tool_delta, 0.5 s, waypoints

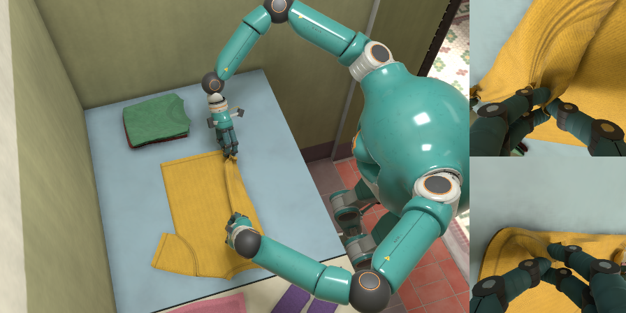R -40 1290 857, 19 80 -57, 51 -58 -64, 0, tips 0 -5 144, 12 7 147, -12 -4 142. L -24 1280 592, -18 80 57, -44 45 -77, 0, tips 0 7 145, 12 -5 147, -12 -4 146. Base. Camera 1340, -1 84 55, 100 2 0

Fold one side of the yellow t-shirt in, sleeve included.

R500495506500500531500t500523486i500478488m500490494 L503510512500500480500t500474484i500520488m500521488 B500500500
